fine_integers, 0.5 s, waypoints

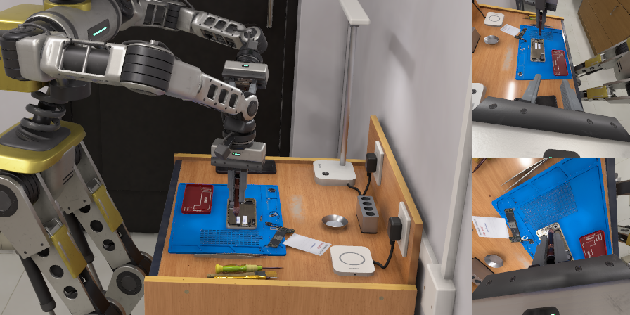R 455 -80 86, 0 0 -100, -100 -4 0, 11. L 380 235 184, 0 -80 -60, -100 0 0, 40. Base. Camera 797 -1607 825, -20 90 -38, 97 23 3
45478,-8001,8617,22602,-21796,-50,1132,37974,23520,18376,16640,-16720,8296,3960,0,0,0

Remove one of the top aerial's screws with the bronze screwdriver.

45489,-7968,8206,23344,-20987,-36,0,37979,23520,18382,16624,-16723,8286,3960,0,-1,0
